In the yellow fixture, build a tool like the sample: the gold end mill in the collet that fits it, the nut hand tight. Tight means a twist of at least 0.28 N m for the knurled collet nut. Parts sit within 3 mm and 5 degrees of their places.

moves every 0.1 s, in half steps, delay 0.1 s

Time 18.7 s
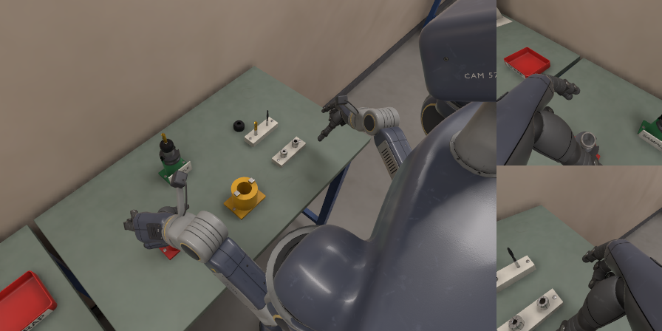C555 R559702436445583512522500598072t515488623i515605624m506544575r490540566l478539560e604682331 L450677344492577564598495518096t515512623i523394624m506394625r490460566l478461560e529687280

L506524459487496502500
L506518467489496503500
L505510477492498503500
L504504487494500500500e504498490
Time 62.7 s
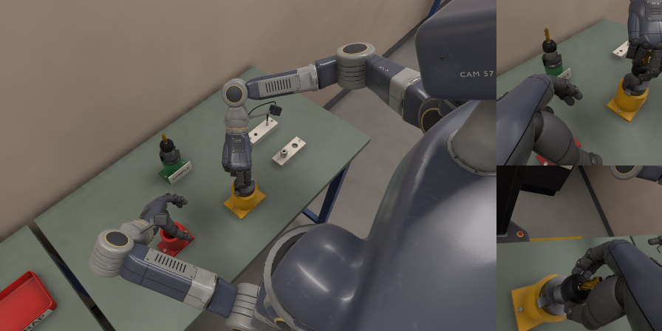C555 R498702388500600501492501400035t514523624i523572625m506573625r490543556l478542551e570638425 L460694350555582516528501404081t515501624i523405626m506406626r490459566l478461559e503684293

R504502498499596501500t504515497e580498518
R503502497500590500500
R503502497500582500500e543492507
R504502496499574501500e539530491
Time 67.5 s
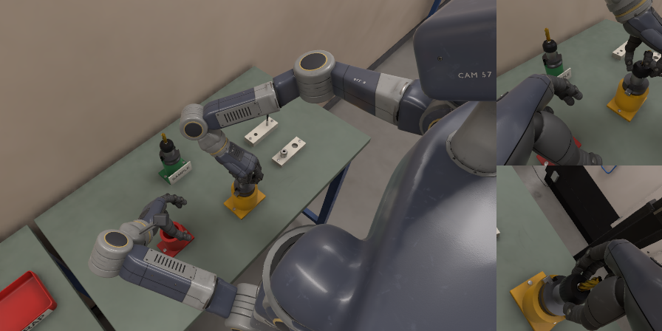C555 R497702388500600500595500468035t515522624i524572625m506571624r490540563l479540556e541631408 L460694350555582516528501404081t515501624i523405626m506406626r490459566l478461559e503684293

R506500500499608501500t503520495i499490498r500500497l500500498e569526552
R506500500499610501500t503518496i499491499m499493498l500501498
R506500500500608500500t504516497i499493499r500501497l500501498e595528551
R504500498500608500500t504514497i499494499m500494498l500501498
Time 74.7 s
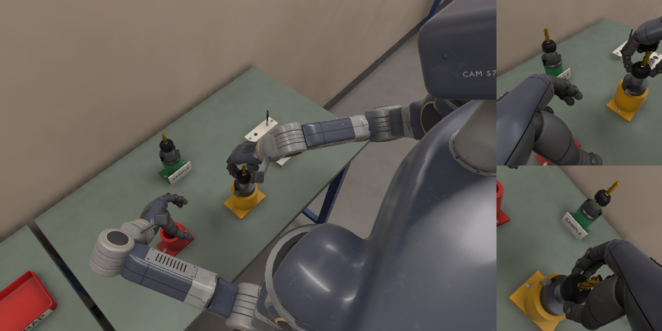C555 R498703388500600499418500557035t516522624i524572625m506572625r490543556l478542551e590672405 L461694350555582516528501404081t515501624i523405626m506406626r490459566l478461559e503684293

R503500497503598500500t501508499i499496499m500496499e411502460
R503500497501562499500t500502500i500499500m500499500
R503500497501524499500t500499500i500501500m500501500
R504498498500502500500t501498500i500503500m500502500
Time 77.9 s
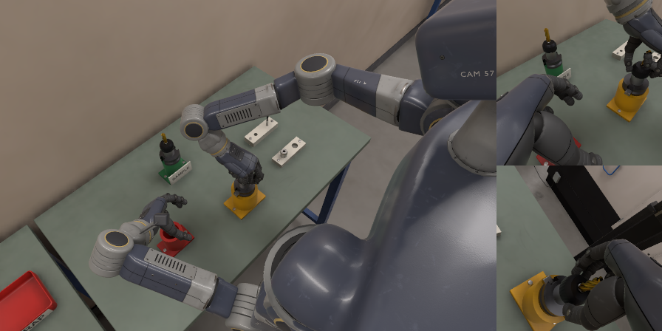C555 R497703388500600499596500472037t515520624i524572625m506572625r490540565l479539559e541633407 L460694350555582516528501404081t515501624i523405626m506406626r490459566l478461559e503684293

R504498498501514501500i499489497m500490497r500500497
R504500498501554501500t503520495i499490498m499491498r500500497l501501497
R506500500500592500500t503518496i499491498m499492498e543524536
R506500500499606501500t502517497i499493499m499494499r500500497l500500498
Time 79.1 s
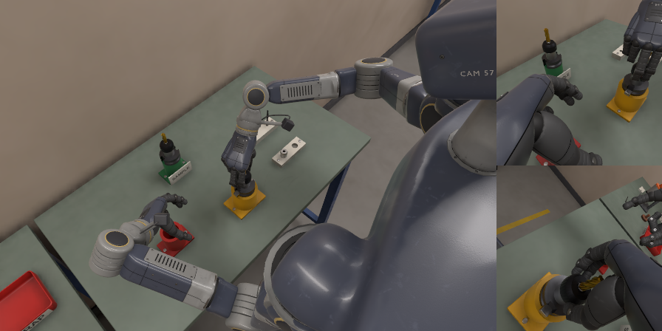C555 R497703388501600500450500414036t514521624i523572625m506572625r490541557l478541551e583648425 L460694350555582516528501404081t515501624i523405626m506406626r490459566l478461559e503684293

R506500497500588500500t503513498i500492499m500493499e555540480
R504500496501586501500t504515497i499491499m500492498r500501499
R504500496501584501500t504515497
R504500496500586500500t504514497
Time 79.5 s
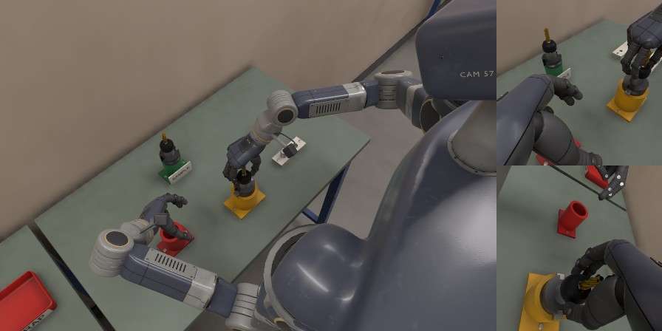C555 R498703388500600500406500466035t514522624i524572625m506572625r490542556l478541551e596656421 L460694350555582516528501404081t515501624i523405626m506406626r490459566l478461559e503684293

R503500494501596499500t503512497i499493498m500494498
R501500496501604499500t503510498
R501500496503608500500i500494499m500495499
R503500497503608500500t502511498i499493499m500494499e421534441
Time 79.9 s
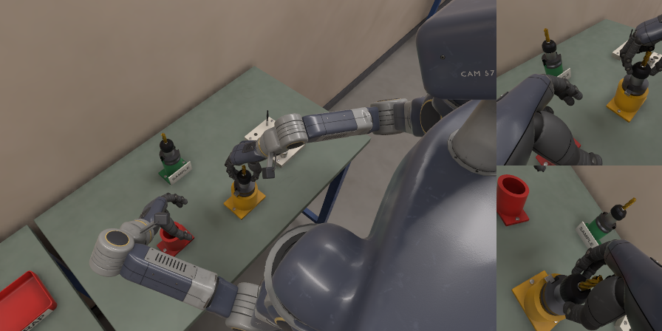C555 R498703388500600499407501537035t515522624i523572625m506572625r490543556l478541551e593670408 L461694350555582516528501404081t515501624i523405626m506406626r490459566l478461559e503684293

R503500497501608499500t502514497i499492498m500493498
R503500497501598499500t501510498i499494499m500495499
R503500497501564499500t500503500i500499500m500499500
R503498497501528499500t500499500i500501500m500501500
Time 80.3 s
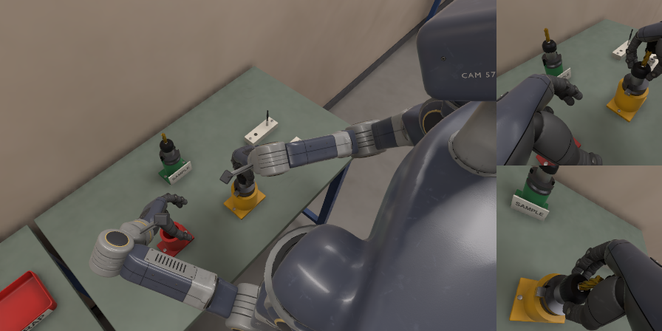C555 R498703388499600499462501592035t515522624i523572625m506572625r490543556l478541551e576675396 L460694350555582516528501404081t515501624i523405626m506406626r490459566l478461559e503684293

R503498497501504499500t501498500i500503500m500503500e490494504
R504500498501482499500t501497500i500504500m500503500e512496514
R503500500500442500500t500497500m500503500
R501500499499408501500t500497500r500499502l500499501e581500533
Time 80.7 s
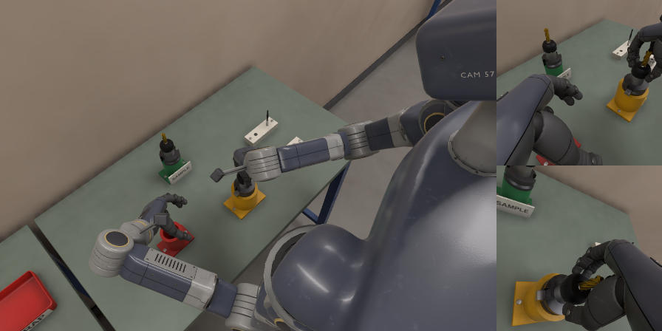C555 R498703388500600500468500595041t515519624i524576625m506575625r490543556l478541551e574674396 L460694350555582516528501404081t515501624i523405626m506406626r490459566l478461559e503684293

R503498500500396503500r500499504l500499503
R503498500501394501500e579474553
R503498500501394501500r500499506l501499506
R503498500499396501500l500500504
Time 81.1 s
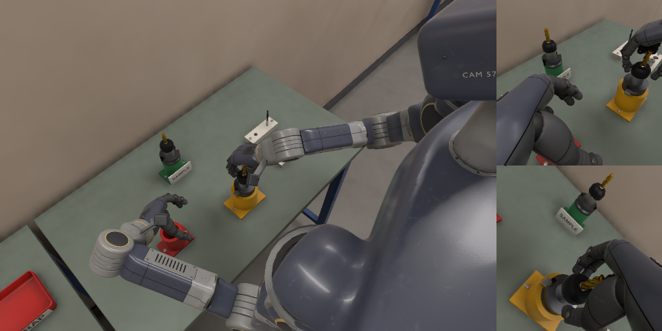C555 R498703387500600500412500547045t515517624i524577625m506577625r490541559l478540553e591672405 L461694350555582517528501404081t515501624i523405626m506406626r490459566l478461559e503684293

R503498500499402501500r500500504l500500503
R501498501499408501500r500500502l500500502
R500498500499412501500r500500502
R500496500499412501500
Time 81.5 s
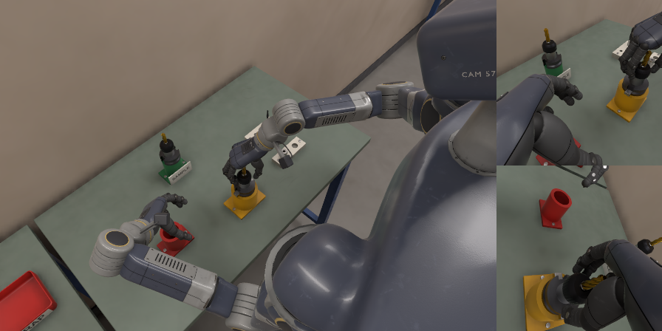C555 R498704388501600500403501474045t515517624i524577625m506577625r490541564l478540558e597658419 L460694350555582516528501404081t515501624i523405626m506406626r490459566l478461559e503684293

R500496500500410500500
R499496499499404501500l501499501
R499496499499400501500
R499498499499398501500e402468493
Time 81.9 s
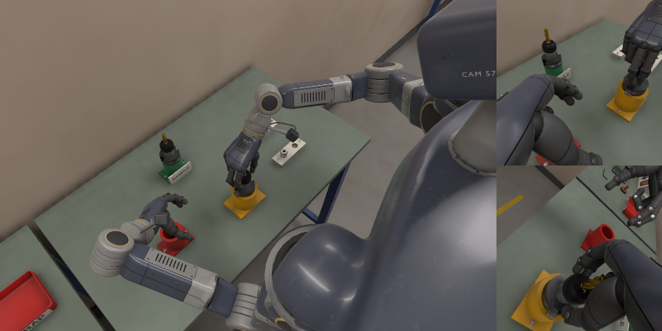C555 R498703388500600500443500418045t515517624i524577625m506577625r490541565l478539559e586650424 L461694350555582516528501404081t515501624i523405626m506406626r490459566l478461559e503684293

R500498497500396500500
R501498499501394501500
R501498499500394500500e396462462
R501498499500394500500
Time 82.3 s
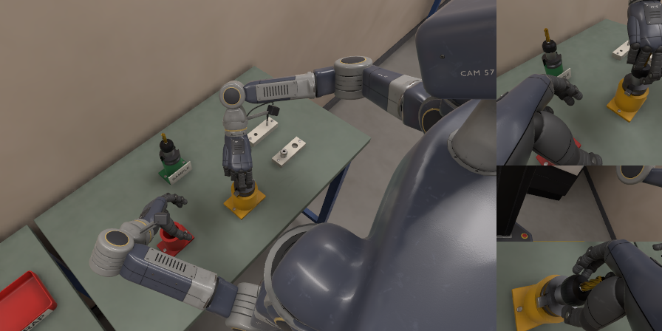C555 R498703388500600500519500402045t515517624i524577625m506577625r490541566l479539560e564643420 L460694350555582516528501404081t515501624i523405626m506406626r490459566l478461559e503684293

R501500499501394501500e412464450
R503500500503394500500
R503498500503406500500t500505500i500495500m500495500
R503498500501442501500
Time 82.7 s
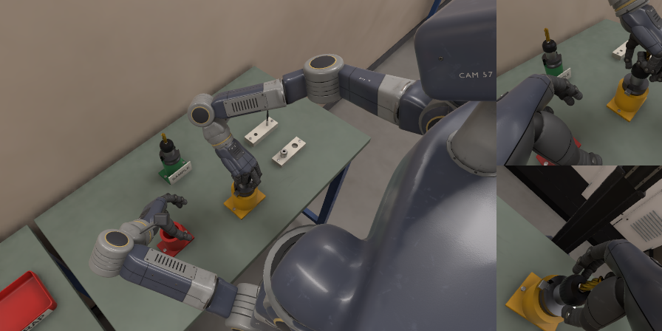C555 R497703388500600499589500454045t515517624i524577625m506577625r490541566l479539560e543635408 L460694350555582516528501404081t515501624i523405626m506406626r490459566l478461559e503684293

R504500501501474501500i500495500m500495500
Ri500499500m500499500
Rt500513497i499495499m500495498r500500499l500501498
Rt502524494i499490498m500490497r500500497l500500497
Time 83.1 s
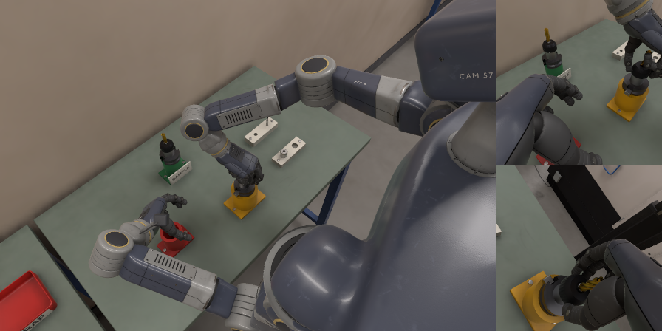C555 R498703388500600500596500472038t515519624i524573625m506572625r490541566l479539560e542634407 L460694350555582516528501404081t515501624i523405626m506406626r490459566l478461559e503684293

Rt502525493i499489497m500490496l501500497
R504498498500512500500t503527492i499488497m500488496r500500497l501500497
R504500498500550500500t503529491i498486496m500487495r500500497e516506515
R504500498500586500500t503532490i498484496m500484495l500500498
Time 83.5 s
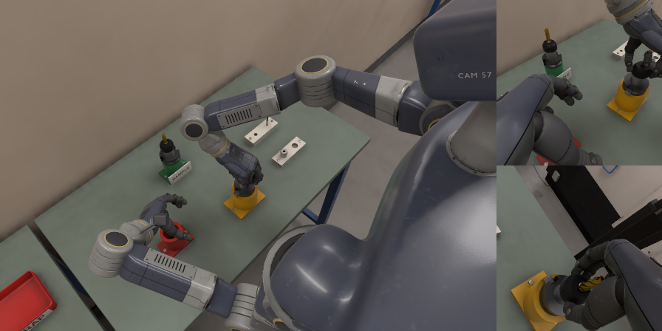C555 R497703388500600500595500469034t515522624i524571625m506571625r490541563l479539556e542634407 L460694350555582516528501404081t515501624i523405626m506406626r490459566l478461559e503684293

R506500500500598500500r500500497l500500498
R506500500499600501500m499485495l500500498e572528546
R504500498499600501500
R504500498500600500500t506533489r500501498l500501498e590534539
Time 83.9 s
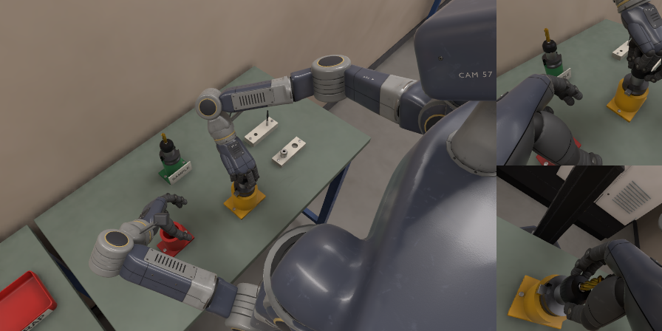C555 R497703388500600500552500415033t514522624i524570625m506570625r490540559l479539554e554639416 L460694350555582516528501404081t515501624i523405626m506406626r490459566l478461559e503684293

R504500498500600500500
R504500498499600501500e600534523
R504500498499600501500r499501499l500501499
R504500498500598500500e589524508
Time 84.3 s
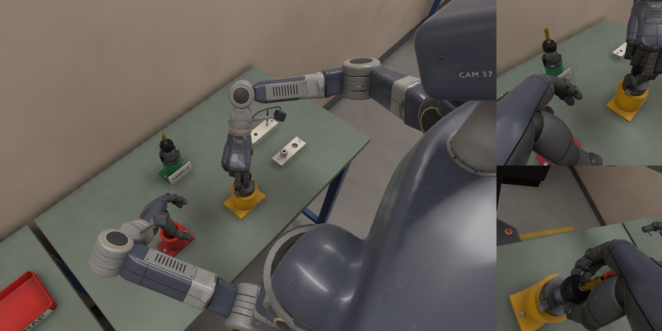C555 R497703388500600500478500402033t514522624i524570625m506570625r490541557l479540552e575646423 L460694350555582516528501404081t515501624i523405626m506406626r490459566l478461559e503684293

R504500498500594500500
R504500498500590500500r500501499l500501500
R504500498500586500500
R504500496501582501500
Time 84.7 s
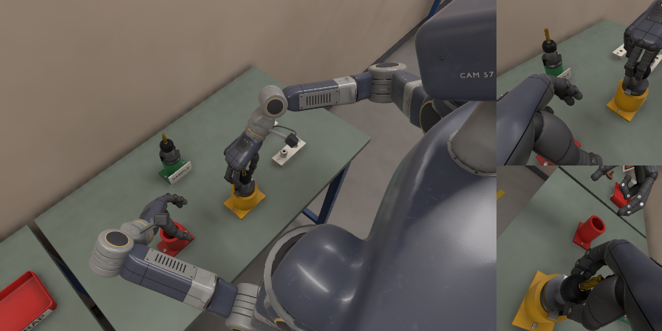C555 R498703388501600500419500441033t514522624i524571625m505571625r490542557l478541551e592651424 L460694350555582516528501404081t515501624i523405626m506406626r490459566l478461559e503684293

R504502496501584501500
R504500496500590500500
R503500497500584500500
R501500499503560500500t507531489i498483495m500484494
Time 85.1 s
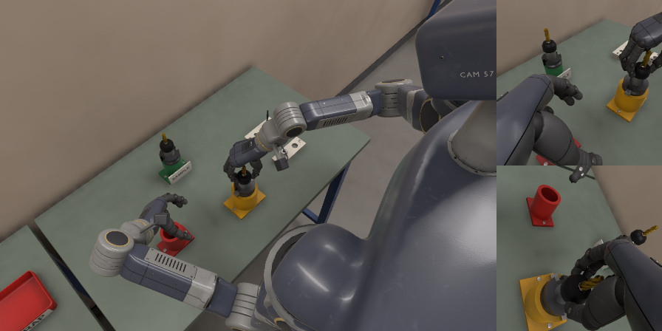C555 R498703388500600499400500503033t514523624i524571625m505571625r490543556l478542551e596661417 L460694350555582516528501404081t515501624i523405626m506406626r490459566l478461559e503684293

R503498500503542500500
R503498500503534500500
R503500500501534499500t510531490m499483494
R503500500501534499500e476512482
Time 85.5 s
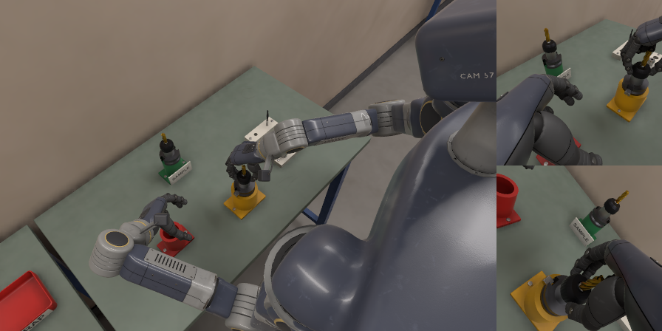C555 R497703388499600499408500539033t512523624i525570625m506571625r490543556l478542551e593669409 L460694350555582516528501404081t515501624i523405626m506406626r490459566l478461559e503684293

R504498501501534499500
R504498501500536500500t512532489
R504500501500536500500
R504498501500536500500
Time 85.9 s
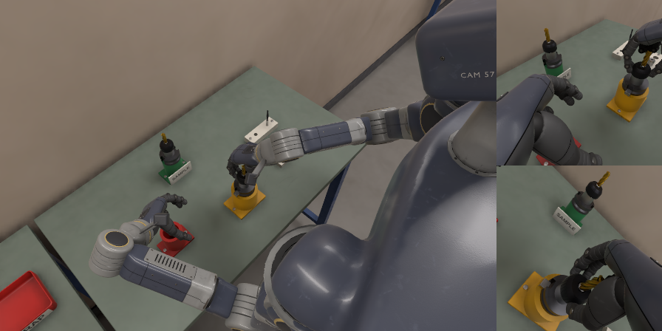C555 R497703388500600499421500561033t511523624i526570625m505571625r490543556l478542551e588672405 L460694350555582516528501404081t515501624i523405626m506406626r490459566l478461559e503684293

R506498503501530499500t514532489i495484496m500483494
hold
hold
hold
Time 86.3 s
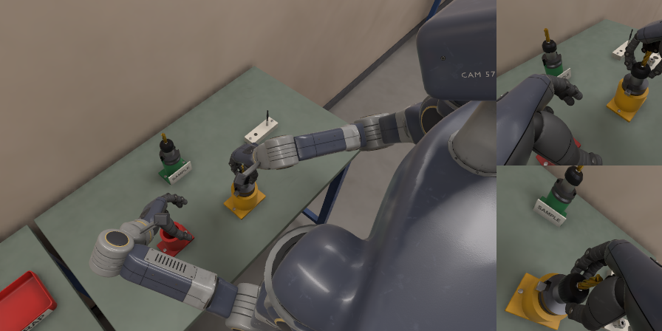C555 R498703389500600500434500575032t512523624i524572625m506569625r490543556l478542551e584673402 L460694350555582516528501404081t515501624i523405626m506406626r490459566l478461559e503684293

Rt514532489i497481495m500487495
hold
R500500497500504500500
R500500497500510500500
R500500497500518500500e483498498
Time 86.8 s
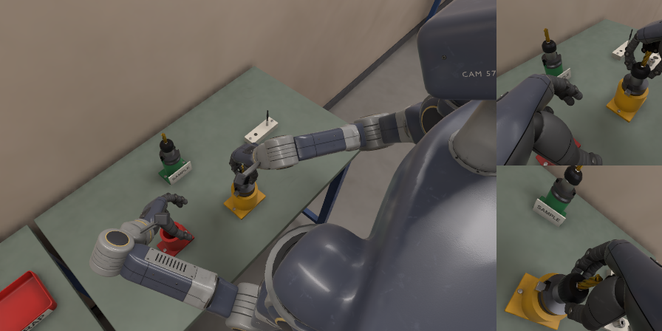C555 R498703389500600500435500576033t513523624i524572625m506569625r490543556l478542551e584673402 L461694350555582516528501404081t515501624i523405626m506406626r490459566l478461559e503684293

R500500497500522500500
R500500497500524500500t516533488
R500498494499516501500
R497500494i498481494m499491497
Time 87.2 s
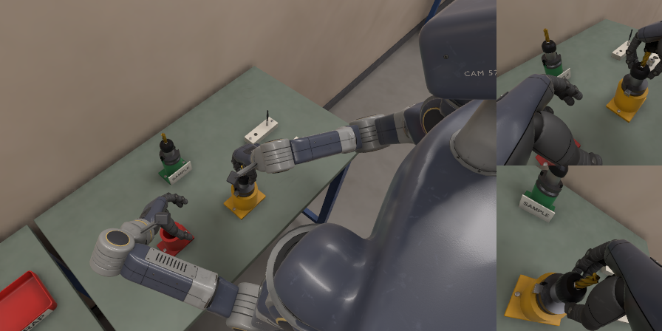C555 R499703389500600500447500585030t514523624i523572626m506566624r490543556l478542551e581674400 L461693350555582516528501404081t515501624i523405626m506406626r490459566l478461559e503684293

hold
hold
R496500493501498501500t509518496i498489498m500496499
R496500493501494501500t501502500i500499500m501500500
R496500493500492500500t500498500i500501500m501502500
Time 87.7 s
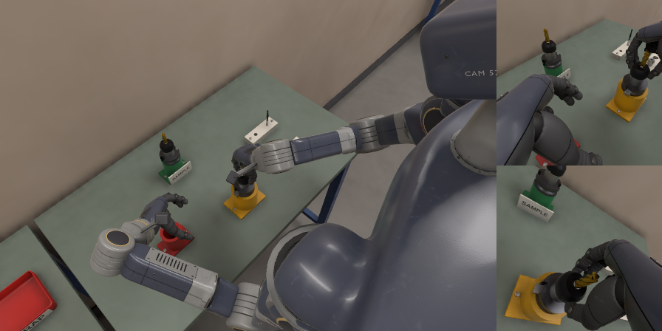C555 R499703389500600500446500584030t514523624i523572625m505565624r490543556l478542551e581674400 L461693350555582516528501404081t515501624i523405626m506406626r490459566l478461559e503684293

R496500493500490500500t500498500i500502500m501503500
R497500492500490500500t501497500i500503500m500503500
R498496493499492501500t502500500i500501500m500500499
R500484494499494501500t502492500i500508500m500508500r500499502l500499502
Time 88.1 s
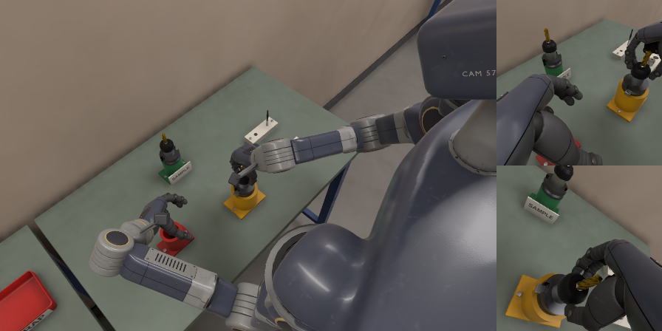C555 R498703388500600500440500580039t513519624i523575626m506571625r490543556l478542551e582673401 L460694350555582516528501404081t515501624i523405626m506406626r490459566l478461559e503684293

R501470496t501491500m501513500r500497503
R503452497t501493500m501513500r500498506l501498505e476482516
R503440500m500506501r500499504l501499503
R507436504m500500501r500500503
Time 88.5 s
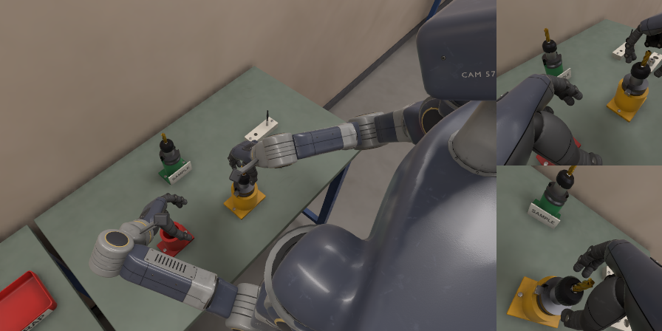C555 R498697387499600500439500579055t514512624i523582626m506583624r490540560l478541554e580672403 L460694350555582516528501404081t515501624i523405626m506406626r490459566l478461559e503684293

R512440508499502501500r500500502l501499503
R526458519496512510500r500500502
R540478533493522519500r500500502e551518496
R550490540492526523500r500500502l500500502e572526486
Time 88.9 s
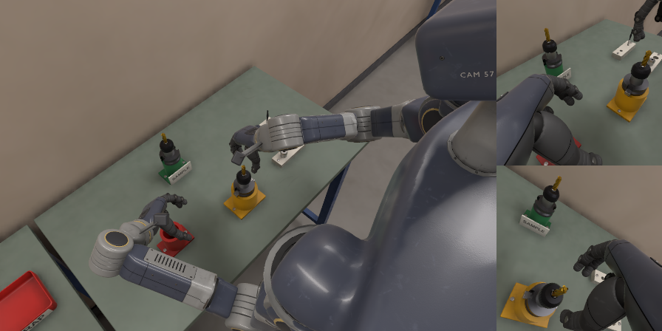C555 R500685390496600498442499582056t515511624i523582626m506583625r490540563l479539558e578670405 L460694350555582516528501404081t515501624i523405626m506406626r490459566l478461559e503684293

R555494544492526523500r500500502
R555494544491526521500
R553494543491526521500
R552496541492526523500e573526440
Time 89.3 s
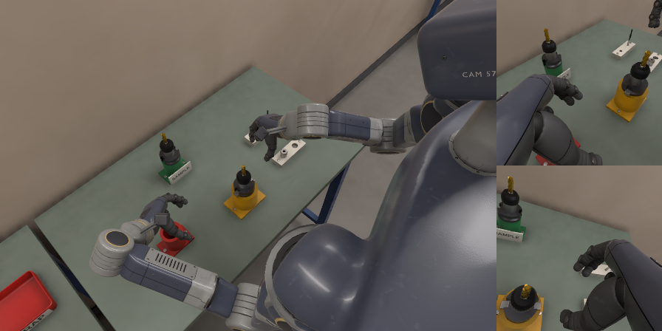C555 R511683400478597494460497592056t515511624i523582626m506583625r490540566l479539560e596677399 L461693350555582516528501404081t515501624i523405626m506406626r490459566l478461559e503684293

R552496541492528523500e568522435
R552494541491528521500e559516432
R552494538492526520500e557506443
R543496533495522517500
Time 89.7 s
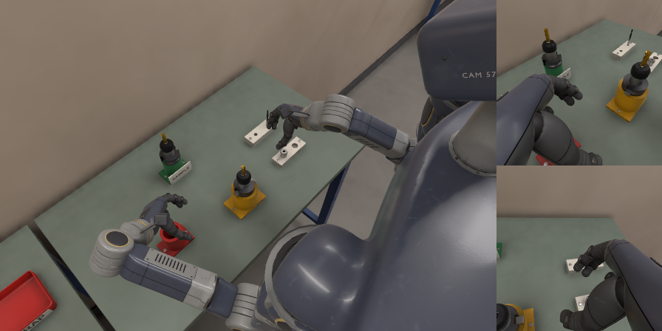C555 R521682409460591494480498598056t515511624i523582626m506583625r490540566l479539560e611682384 L460693350555582516528501404081t515501624i523405626m506406626r490459566l478461559e503684293

R533498526496516513500
R520500514496508507500
hold
hold
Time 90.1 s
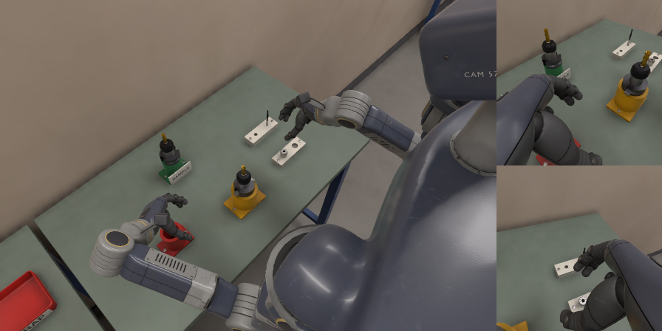C555 R528681415450586496492500600056t515511624i523582626m506583625r490540566l479539560e620681379 L461694350555582516528501404081t515501624i523405626m506406626r490459566l478461559e503684293

hold
hold
hold
hold
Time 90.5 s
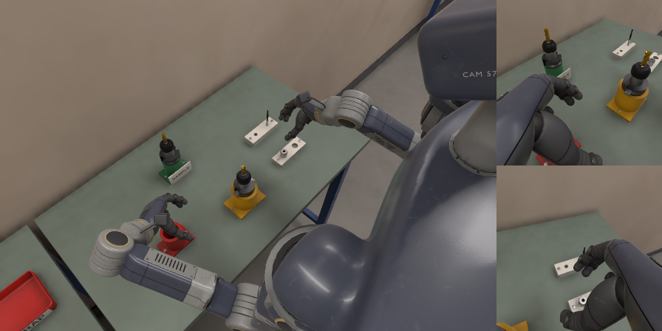C555 R528681415450586496492501600056t515511624i523582626m506583625r490540566l479539560e621680379 L460694350555582516528501404081t515501624i523405626m506406626r490459566l478461559e503684293

hold
hold
hold
hold
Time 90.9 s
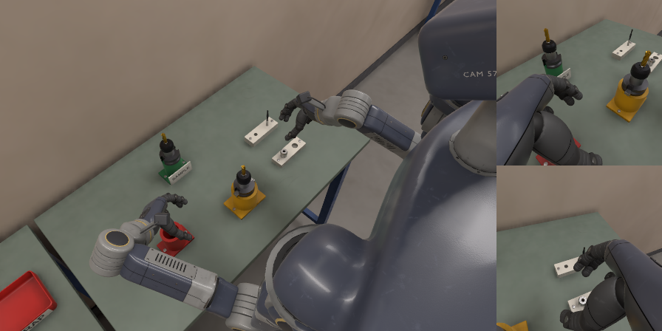C555 R528681415450587496492501600056t515511624i523582626m506583625r490540566l479539560e620681379 L461694350555582516528501404081t515501624i523405626m506406626r490459566l478461559e503684293

hold
hold
hold
hold
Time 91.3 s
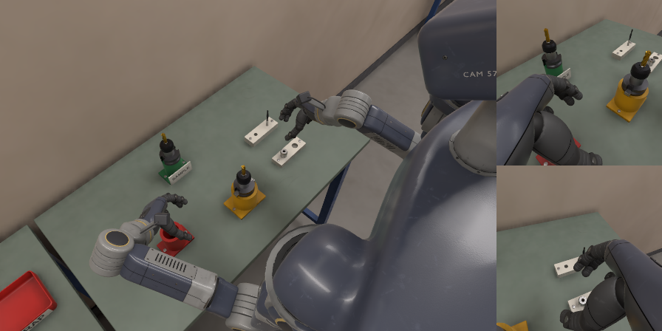C555 R528681415450587496492501600056t515511624i523582626m506583625r490540566l479539560e620681379 L460694350555582516528501404081t515501624i523405626m506406626r490459566l478461559e503684293

done
